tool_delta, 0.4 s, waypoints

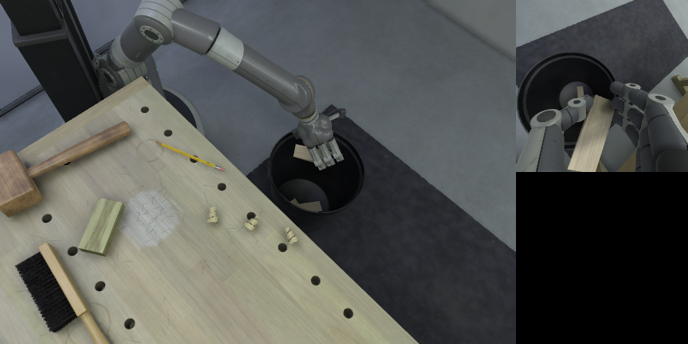R 302 1086 638, 50 85 -16, 10 -23 -97, 31, tips 0 -27 175, 30 22 176, 0 27 179, -30 29 178. Camera 1664, 6 89 46, 100 -7 0

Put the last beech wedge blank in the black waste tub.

R463454637510482499485t500511497i500500500m500493498r500489497
